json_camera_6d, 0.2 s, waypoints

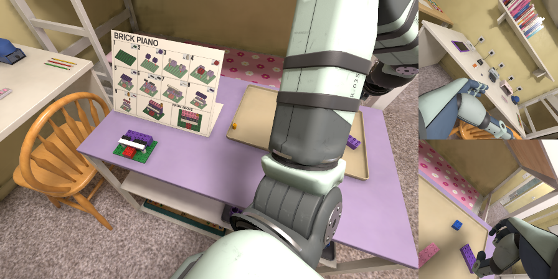R 422 -111 586, 3 56 83, 59 -68 44, 23, tips 13 14 90, 14 64 91, 5 36 62, -8 34 56. L -507 168 288, -16 -84 52, 94 -28 -18, 81, tips 13 10 103, 18 -89 104, 3 -89 105, -11 -90 102. Base. Head -47 53. Camera 589, 0 -60 -80
{"right": {"position": [0.422, -0.111, 0.586], "rotation": [-0.809, -0.474, 0.349, 0.588, -0.676, 0.444], "gripper": 0.023, "thumb": [0.013, 0.014, 0.090], "index": [0.014, 0.064, 0.091], "middle": [0.005, 0.036, 0.062], "ring": [-0.008, 0.034, 0.056]}, "left": {"position": [-0.507, 0.168, 0.288], "rotation": [-0.295, -0.463, -0.836, 0.943, -0.283, -0.176], "gripper": 0.081, "thumb": [0.013, 0.010, 0.103], "index": [0.018, -0.089, 0.104], "middle": [0.003, -0.089, 0.105], "ring": [-0.011, -0.090, 0.102]}, "base": [0.000, 0.000, 0.000], "head": [-0.827, 0.928]}

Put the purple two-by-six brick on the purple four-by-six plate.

{"right": {"position": [0.475, -0.103, 0.590], "rotation": [-0.737, -0.540, 0.406, 0.675, -0.615, 0.408], "gripper": 0.024, "thumb": [0.014, 0.014, 0.090], "index": [0.014, 0.064, 0.091], "middle": [0.005, 0.036, 0.062], "ring": [-0.008, 0.034, 0.056]}, "left": {"position": [-0.506, 0.168, 0.288], "rotation": [-0.295, -0.462, -0.837, 0.943, -0.283, -0.176], "gripper": 0.081, "thumb": [0.013, 0.010, 0.103], "index": [0.018, -0.089, 0.104], "middle": [0.003, -0.089, 0.105], "ring": [-0.011, -0.090, 0.102]}, "base": [0.000, 0.000, 0.000], "head": [-0.825, 0.928]}
